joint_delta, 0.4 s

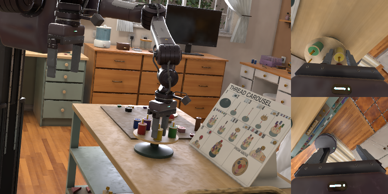R joints 6 126 -1 128 -69 31 132, 366 -354 340, -1 0 -100, 0 -100 0, 110. L joints 90 11 -115 74 -66 6 -45, 536 62 93, -1 0 -100, -33 -95 1, 41. Torso joints 822. Base. Camera 914 -1335 542, -30 93 -22, 94 33 13

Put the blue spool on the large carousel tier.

R501499499501500500500500 L522513512523482508506507 B500500500
